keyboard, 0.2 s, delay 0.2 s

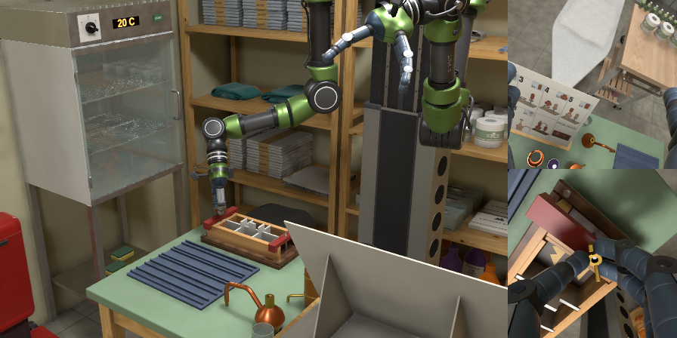R -116 754 1625, 1 100 1, -15 -1 99, 4, tips 0 -11 145, 12 10 146, -12 11 147. L 201 216 1060, -47 59 -66, -88 -28 38, 126, tips 0 75 145, 12 -74 147, -12 -74 147. Base. Camera 1626, -1 36 93, 100 2 0

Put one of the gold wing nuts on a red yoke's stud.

R> x4
